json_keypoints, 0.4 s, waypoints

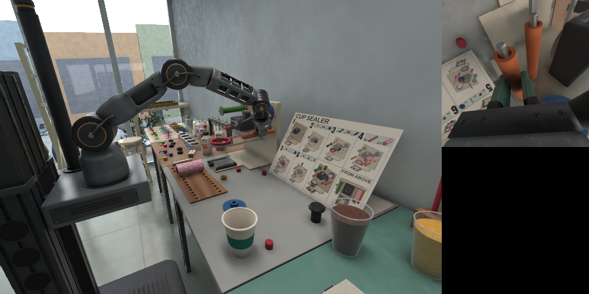R 711 13 197, 35 46 -81, 2 87 50, 23. Base. Camera 151 -766 452, 39 87 -32, 90 -43 -7
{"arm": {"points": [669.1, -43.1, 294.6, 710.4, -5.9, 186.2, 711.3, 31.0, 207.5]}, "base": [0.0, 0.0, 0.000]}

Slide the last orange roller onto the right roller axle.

{"arm": {"points": [668.7, -42.4, 294.7, 710.8, -12.6, 182.6, 712.0, 37.5, 211.2]}}
